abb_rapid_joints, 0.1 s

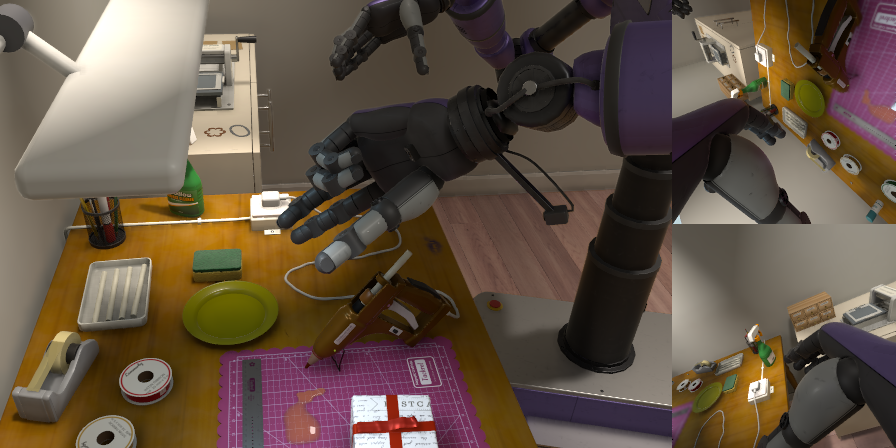R joints 34 26 -28 132 41 -75 82, 657 -21 281, 2 84 -55, 100 -6 -6, 168, tips 26 -18 216, 37 182 218, 7 183 219, -22 184 213, -49 181 180. L joints 45 115 -48 127 76 -24 -60, 644 756 331, 70 55 -45, -40 83 38, 168, tips 26 19 216, 41 -182 218, 11 -183 219, -17 -70 116, -37 -68 104. Torso joints 414. Camera 492 1449 841, 14 -81 -57, -98 -19 2
T_ROB_R: MoveAbsJ [34.2,25.7,-28.4,132.3,40.6,-75.3,82.2], vmax, fine, tool0;
T_ROB_R: g_MoveTo 168.0;
T_ROB_R: Set_thumb [26.2,-18.5,216.2];
T_ROB_R: Set_index [36.9,182.3,218.3];
T_ROB_R: Set_middle [6.9,183.1,219.3];
T_ROB_R: Set_ring [-21.9,183.8,212.8];
T_ROB_R: Set_little [-49.1,180.7,180.0];
T_ROB_L: MoveAbsJ [45.1,115.1,-48.3,127.1,75.7,-24.1,-59.7], vmax, fine, tool0;
T_ROB_L: g_MoveTo 168.0;
T_ROB_L: Set_thumb [26.4,18.8,216.1];
T_ROB_L: Set_index [41.3,-182.2,218.4];
T_ROB_L: Set_middle [11.0,-182.9,219.3];
T_ROB_L: Set_ring [-17.0,-70.4,115.9];
T_ROB_L: Set_little [-37.3,-68.1,104.2];
Set_torso [413.5];

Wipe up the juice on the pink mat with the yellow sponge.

T_ROB_R: MoveAbsJ [34.3,25.6,-28.4,132.3,40.6,-75.4,82.3], vmax, fine, tool0;
T_ROB_L: MoveAbsJ [48.1,113.9,-51.0,126.5,75.5,-21.1,-56.5], vmax, fine, tool0;
T_ROB_L: Set_thumb [26.2,18.5,216.2];
T_ROB_L: Set_middle [10.2,-182.9,219.3];
T_ROB_L: Set_ring [-17.1,-70.5,115.9];
T_ROB_L: Set_little [-37.0,-68.1,104.0];
Set_torso [412.5];
